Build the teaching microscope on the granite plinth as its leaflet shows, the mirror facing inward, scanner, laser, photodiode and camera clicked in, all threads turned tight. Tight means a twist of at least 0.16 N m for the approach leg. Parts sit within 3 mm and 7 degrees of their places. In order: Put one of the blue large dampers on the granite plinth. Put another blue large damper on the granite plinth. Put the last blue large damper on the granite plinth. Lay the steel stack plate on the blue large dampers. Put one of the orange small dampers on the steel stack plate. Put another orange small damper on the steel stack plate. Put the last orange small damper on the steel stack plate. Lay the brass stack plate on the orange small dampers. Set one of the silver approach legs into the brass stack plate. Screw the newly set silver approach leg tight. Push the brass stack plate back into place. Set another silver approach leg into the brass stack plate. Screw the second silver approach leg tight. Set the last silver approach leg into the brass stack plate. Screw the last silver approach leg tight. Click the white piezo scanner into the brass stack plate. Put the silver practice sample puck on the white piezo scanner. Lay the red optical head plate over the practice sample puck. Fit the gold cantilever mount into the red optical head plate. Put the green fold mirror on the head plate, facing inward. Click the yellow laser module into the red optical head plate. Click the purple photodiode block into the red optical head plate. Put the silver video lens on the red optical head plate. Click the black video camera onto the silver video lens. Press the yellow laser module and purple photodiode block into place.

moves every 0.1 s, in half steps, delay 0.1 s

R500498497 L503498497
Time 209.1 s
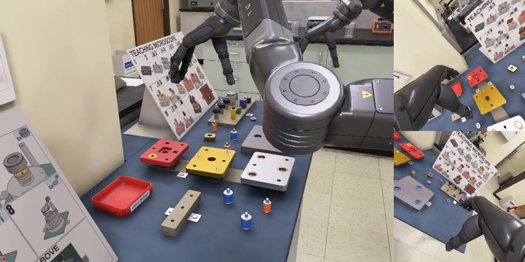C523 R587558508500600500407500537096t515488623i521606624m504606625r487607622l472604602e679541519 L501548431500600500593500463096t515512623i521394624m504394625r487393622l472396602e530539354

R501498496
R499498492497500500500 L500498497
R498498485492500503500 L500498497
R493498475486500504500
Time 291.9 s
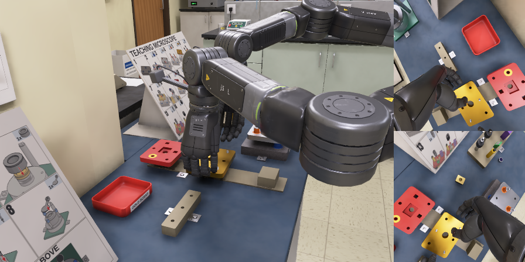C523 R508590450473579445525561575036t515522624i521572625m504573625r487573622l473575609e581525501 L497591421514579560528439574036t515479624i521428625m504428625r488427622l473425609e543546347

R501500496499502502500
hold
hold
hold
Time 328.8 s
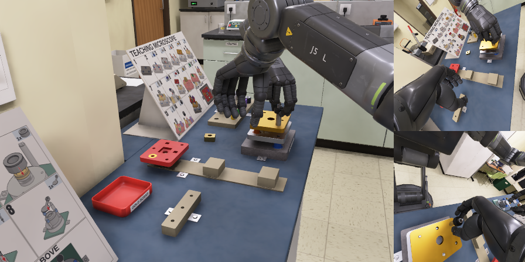C523 R550577459500600500536500407026t515526625i524567626m506567625r490540566l479539560e593544531 L520559402500600500538500408036t515479624i521428625m504428625r487427621l473425609e566536317

Rt500500499i500494500m500495500
Ri499494500m499500500
Rt500507498i499498499m500498499l500500499
R503498503500508500500t501514497i499497498m500496498r500501498l500500497
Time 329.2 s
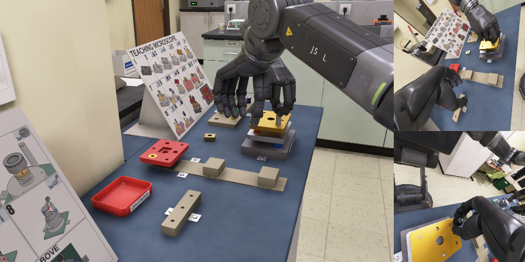C523 R550577459501600500536500407021t515527624i524562626m506564626r490540566l479539560e593544532 L520559402500600500538500408036t515479624i521428625m504428625r487427621l473425609e566536317

R503498503500544500500r500500497e524490534
R503498500500584500500i499496498
R503498500500600500500m499495498r500500497l501501498
R503498497499600502500t501512497i499494499m499494498r500500497l501501498
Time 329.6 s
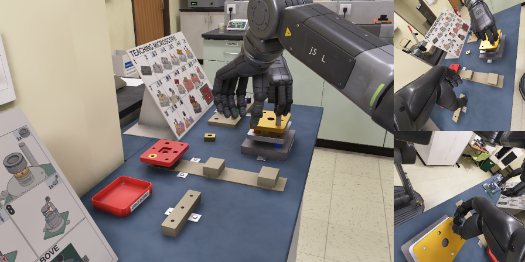C523 R550577459501600501495501400019t515530624i524563625m507565625r490540563l479539557e597543538 L520559402500600500538500408036t515479624i521428625m504428625r487427621l473425609e566537317

R501498498499594502500t501513496i499493498m499493497l501501498
R501498498499592502500t502515496m500493497r500500497l500500498
R501498498500588500500l500500498e503470500
R500498500500590500500r500501497l500500498
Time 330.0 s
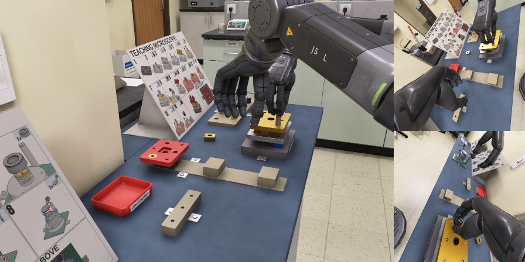C523 R550577459500600500433500426018t515530624i524562625m506564625r490540560l479540554e604536545 L520559402500600500538500408036t515479624i521428625m504428625r487427621l473425609e566536317

R500498500500590500500
R500498500500598500500r500501498l500501498
R499498502500606500500
R499498502500610500500
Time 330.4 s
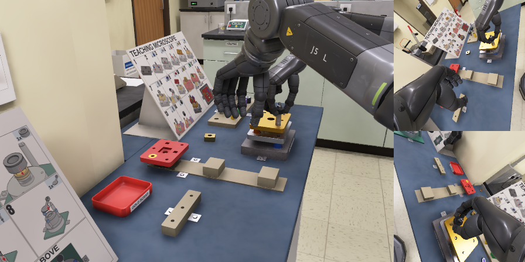C523 R550577459501600500401500485018t515530624i524562625m506564625r490541557l479541552e600531540 L520559402500600500538500408036t515479624i521428625m504428625r487427621l473425609e566536317

R499498502500610500500r499501499l500501499e442474412
R502498501503608500500e453438405
R502498501504610498500e466408393 Le500502500
R502498504501610498500r500502499e477414392
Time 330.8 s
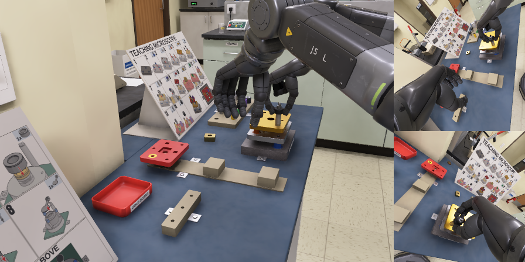C523 R549577459500600499420500560018t515530624i524562625m506564625r490542556l478542551e589524523 L520559402500600500538500408036t515479624i521428625m504428625r487427621l473425609e566536317

R502496504501610498500e478460409
R502496504501612498500
R503498503501608498500e476522439
R505498504501588498500e484512451
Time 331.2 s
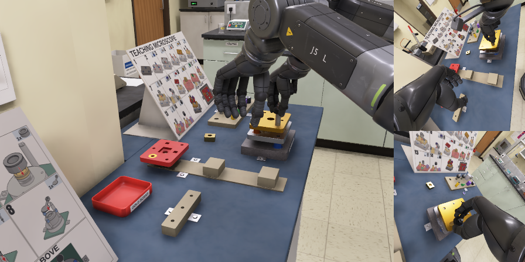C523 R549577459499600499488500599018t515530624i524562625m506564625r490543556l478542551e584514505 L520559402500600500538500408036t515479624i521428625m504428625r487427621l473425609e566537317

R506496502501566498500e492500464
R506498500500552497500e501480466
R507498501500550497500e518432446
R504496501500538500500e522426442
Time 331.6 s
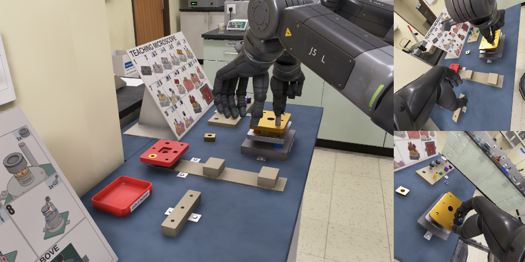C523 R549577459500600500535500594018t515530624i524562625m506564625r490543556l478542551e583514498 L520559402500600500538500408036t515479624i521428625m504428625r487427621l473425609e566537318

hold
hold
R503496503498500499500
Rt502514496
